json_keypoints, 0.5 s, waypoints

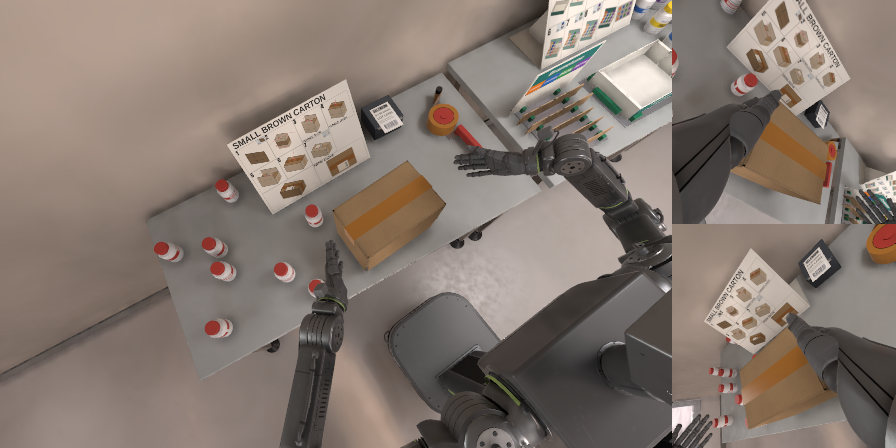R 437 -148 352, 14 98 -11, 75 -18 -63, 23, tips 47 87 62, 22 118 85, 3 129 86, -15 122 82, -33 101 74. L 437 186 350, 13 -99 -11, -76 -17 63, 25, tips 46 -87 62, 22 -120 82, 4 -129 86, -15 -122 82, -34 -103 71. Base. Camera 293 278 1061, 30 -12 -95, -56 -82 -8
{"right": {"points": [419.2, -265.9, 365.6, 420.3, -143.9, 365.5, 453.0, -151.9, 338.2], "thumb": [46.8, 87.4, 62.0], "index": [22.1, 117.7, 85.0], "middle": [3.4, 129.0, 85.8], "ring": [-14.9, 121.7, 81.8], "little": [-33.3, 101.4, 73.9]}, "left": {"points": [421.8, 304.0, 363.2, 420.4, 181.9, 364.3, 454.3, 189.4, 336.2], "thumb": [46.2, -87.4, 62.5], "index": [22.3, -120.2, 81.6], "middle": [3.9, -129.0, 85.7], "ring": [-14.7, -121.7, 81.6], "little": [-33.7, -103.4, 71.3]}, "base": [0.0, 0.0, 0.000]}

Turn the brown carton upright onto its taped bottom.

{"right": {"points": [423.2, -268.1, 363.5, 424.2, -146.2, 363.6, 456.8, -154.2, 336.0], "thumb": [47.7, 87.3, 61.8], "index": [22.3, 119.5, 81.7], "middle": [3.4, 128.2, 86.5], "ring": [-14.9, 121.0, 82.7], "little": [-33.5, 102.6, 71.6]}, "left": {"points": [425.6, 301.5, 362.1, 424.2, 179.4, 363.2, 458.1, 187.0, 335.0], "thumb": [46.6, -87.4, 62.4], "index": [22.2, -120.3, 81.6], "middle": [4.0, -129.2, 85.5], "ring": [-14.6, -121.1, 82.3], "little": [-33.4, -102.6, 71.8]}, "base": [0.8, -0.5, -0.001]}
